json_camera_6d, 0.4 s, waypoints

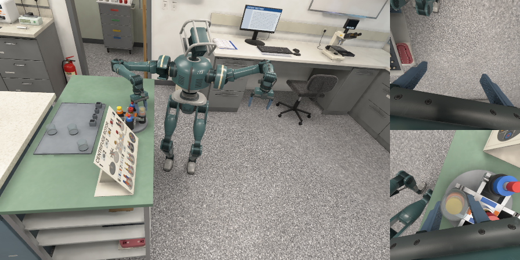R -362 -136 1476, 4 85 52, -72 38 -58, 51. L 412 -157 1408, -13 75 65, 99 16 1, 110. Base. Camera 1034, 13 -75 -65
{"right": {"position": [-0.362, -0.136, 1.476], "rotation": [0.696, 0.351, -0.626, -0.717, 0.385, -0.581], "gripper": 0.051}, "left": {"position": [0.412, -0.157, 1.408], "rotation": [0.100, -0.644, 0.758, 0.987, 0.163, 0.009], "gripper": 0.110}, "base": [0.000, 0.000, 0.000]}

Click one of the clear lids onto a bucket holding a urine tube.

{"right": {"position": [-0.362, -0.136, 1.476], "rotation": [0.696, 0.352, -0.626, -0.718, 0.385, -0.581], "gripper": 0.062}, "left": {"position": [0.412, -0.156, 1.408], "rotation": [0.100, -0.645, 0.758, 0.986, 0.164, 0.009], "gripper": 0.110}, "base": [0.000, 0.000, 0.000]}
